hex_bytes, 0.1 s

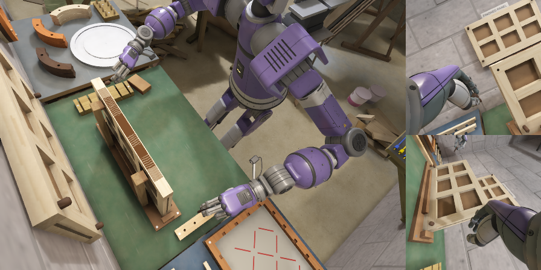R -248 735 668, -64 59 -49, 17 -51 -84, 13, tips 15 33 124, 24 62 125, 7 59 125, -10 40 66. L 117 671 148, -61 78 -16, 64 60 47, 8, tips 15 -36 124, 23 -58 126, 7 -59 125, -10 -43 56. Base. Camera 927, 13 85 50, 99 -15 0

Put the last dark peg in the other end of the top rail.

7F38227BD7A272A7D3EF680080F8008007E98008007F08008008008008617EA7EB8DA7EF809FFF800800800800800800800800800800800800800800800
